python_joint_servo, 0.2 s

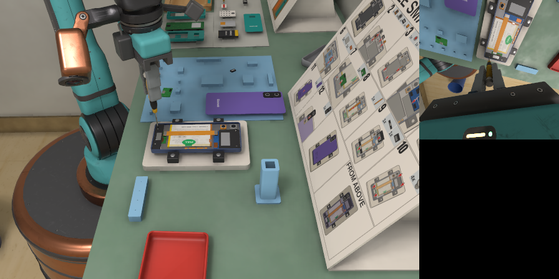R joints 35 -22 118 0 85 95, 361 -208 976, 0 0 -100, 76 -64 0, 15. Camera 679 -702 1364, -30 69 -66, 93 37 -3
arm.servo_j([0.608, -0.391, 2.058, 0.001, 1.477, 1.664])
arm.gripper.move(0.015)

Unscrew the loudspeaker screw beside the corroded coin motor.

arm.servo_j([0.607, -0.395, 2.067, 0.001, 1.463, 0.993])
arm.gripper.move(0.000)
